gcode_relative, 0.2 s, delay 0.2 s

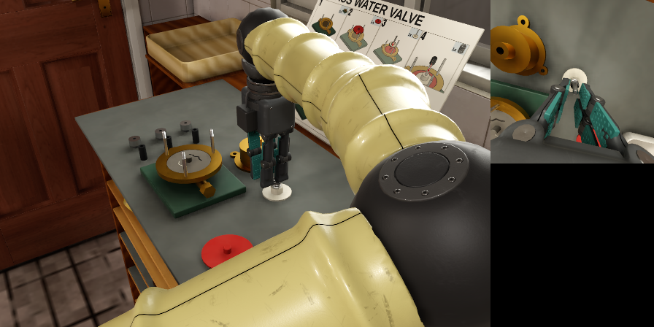R 744 -146 945, 0 0 -100, -34 -94 0, 19. Camera 197 -589 1405, 63 57 -53, 65 -76 -5

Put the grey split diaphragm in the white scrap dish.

G91 G1 X-4.1 Y8.3 Z21.5
